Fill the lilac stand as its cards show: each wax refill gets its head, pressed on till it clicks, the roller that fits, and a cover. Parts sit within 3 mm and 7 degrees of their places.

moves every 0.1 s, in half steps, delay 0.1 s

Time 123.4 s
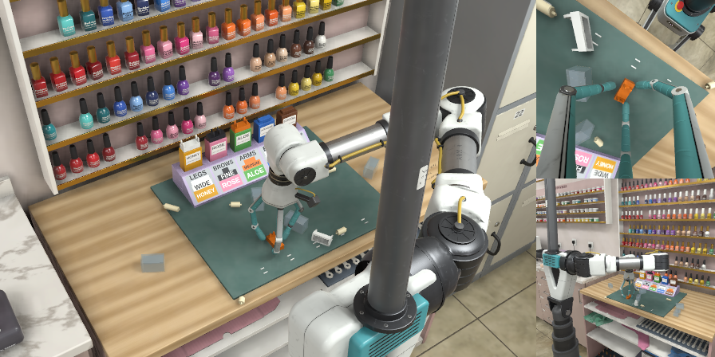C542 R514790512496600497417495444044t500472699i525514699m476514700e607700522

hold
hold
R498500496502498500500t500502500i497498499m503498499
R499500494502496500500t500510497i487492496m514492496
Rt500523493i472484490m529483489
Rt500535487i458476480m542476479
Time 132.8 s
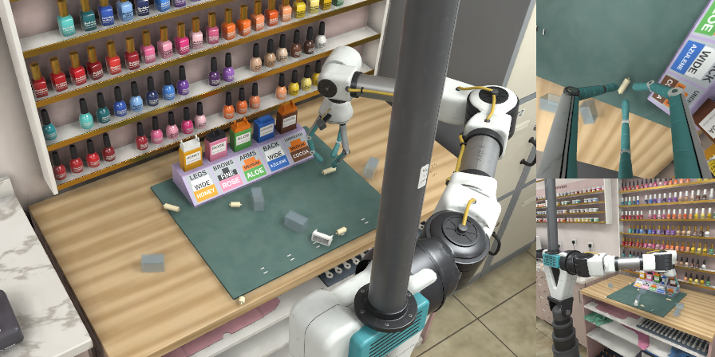C542 R551782578500600500452500588032t500477699i519511700m480511699e621696517

hold
hold
hold
R498498500
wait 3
R500496498
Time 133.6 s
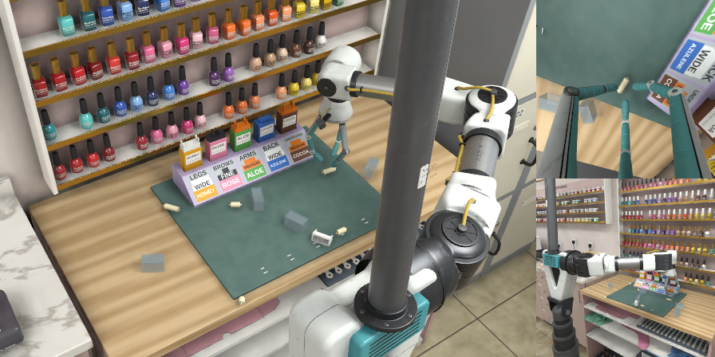C542 R551782579500600500452500588032t500477699i519511700m480511699e620696517

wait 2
R500512496
R503526494500502500500
R503540494
R502542496
R500534498
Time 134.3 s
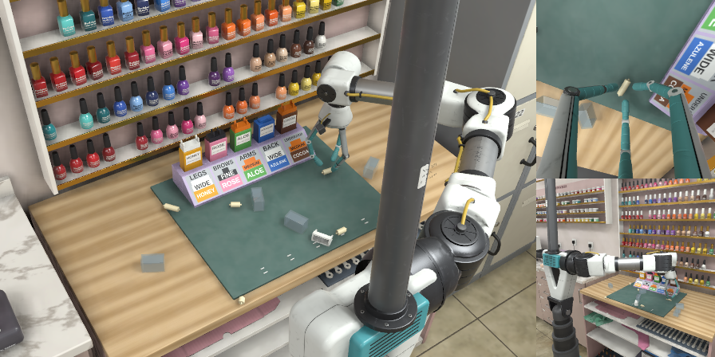C542 R552787578500600500452500588032t500477699i519511700m480511699e620698517

R500524498t500502500i497499500m502499500
Rt500505500i495498500m504498500
R500502496
Rt500505500i496498500m504498500
Rt500504500i495497500m504498500
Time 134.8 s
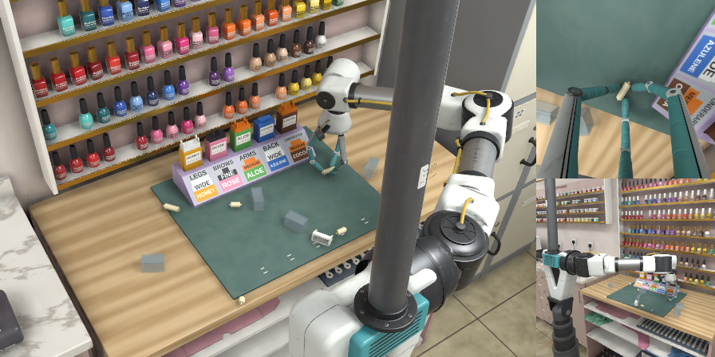C542 R551790578500600500452500588023t500483699i517510700m485509699e620699518

Rt500504500m504498500
Rt500502499i495497498m503498499
Rt500506498i490494496m507495497
R502498498t500508497i490494496m508494496
R500486498t500509497i494495498m508493497
